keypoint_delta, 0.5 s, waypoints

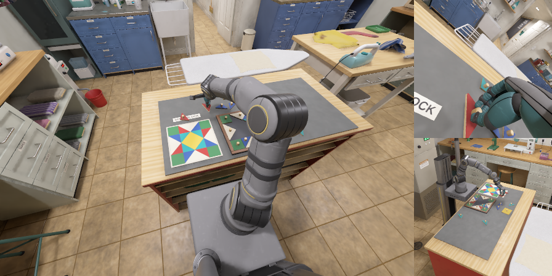R 3 498 575, 0 100 3, 0 -3 100, 8, tips 13 29 105, 18 50 105, 3 48 105. Base. Head -14 54. Camera 574, 0 81 58, 100 0 0

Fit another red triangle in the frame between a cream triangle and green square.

R586502400492500509516501486t500502500i500498499m500499500 B500500500
